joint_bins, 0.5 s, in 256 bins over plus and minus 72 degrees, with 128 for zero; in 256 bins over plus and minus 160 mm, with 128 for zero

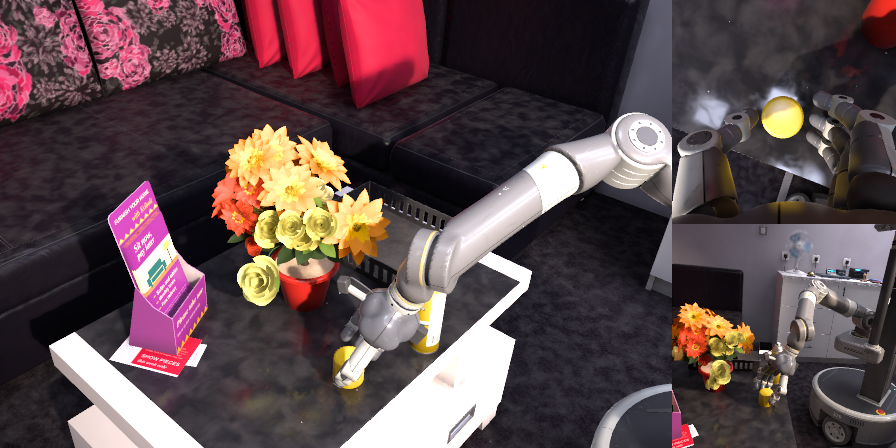R joints -54 65 64 78 116 -70 -5, 133 764 508, 19 39 -90, 90 -43 0, 70, tips 0 -48 176, 30 46 178, 0 46 178, -30 46 178. Torso joints 327. Camera -694 863 1325, 84 -6 -54, -5 -100 3

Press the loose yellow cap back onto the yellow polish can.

128 128 128 128 128 128 128 88 128 138 128 128 117 128 128 117 128 128 117 128 128
